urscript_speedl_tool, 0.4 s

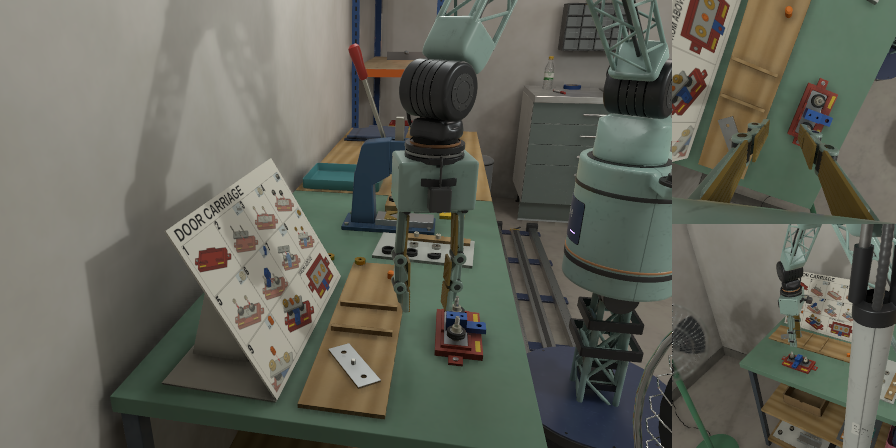R 150 436 792, 0 100 0, 100 -1 4, 58. Base. Camera 1338, 0 36 93, 100 1 0

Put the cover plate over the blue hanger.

speedl(in_tool([-0.091, -0.199, 0.038, 0.00, 0.00, -0.67]), a=5)
rq_move(171)
set_base([0.000, 0.000, 0.000])
